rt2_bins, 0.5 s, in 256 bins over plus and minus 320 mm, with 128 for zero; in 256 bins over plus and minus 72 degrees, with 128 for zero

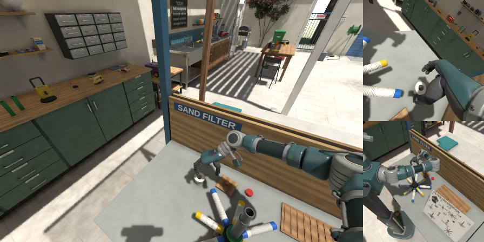R 510 -193 155, -11 3 -99, 23 97 0, 75, tips 15 2 124, 24 92 125, 6 92 126, -10 40 66, -22 39 60. Base. Camera 140 -18 767, 78 -11 -61, -14 -99 0

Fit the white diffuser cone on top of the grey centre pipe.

0 144 134 102 126 120 142 56 128 128 128 128 128 128 128 128 128 128 128 128 128 128 128 128 128 128
